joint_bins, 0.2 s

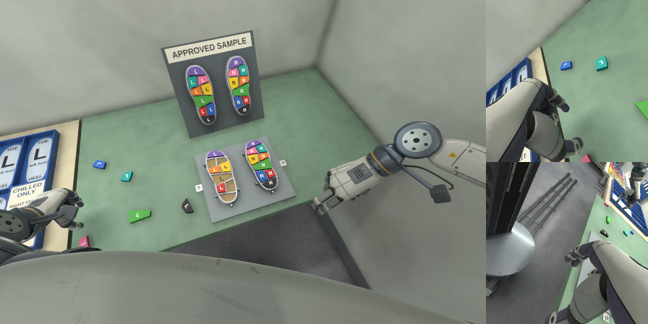R joints 66 63 -84 116 -70 68 104, 365 -188 107, 0 1 -100, -49 87 1, 86, tips 15 -4 124, 24 98 126, 6 98 126, -10 40 66, -22 39 60. L joints -15 119 -66 139 -29 -51 155, 232 471 74, 2 1 -100, -86 -50 -2, 28, tips 15 -17 124, 15 -76 126, 7 -44 75, -10 -41 66, -21 -39 60. Torso joints 727. Base. Head 10 57. Camera 118 11 625, 53 9 -84, 17 -99 0

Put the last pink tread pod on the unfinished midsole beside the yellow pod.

128 128 128 128 128 128 128 230 128 128 128 128 128 128 128 128 128 128 128 128 128 128 128 128 123 97 129 94 114 143 76 128 128 128 128 128 128 128 128 128 128 128 128 128 128 128 128 128 128 128 128 128
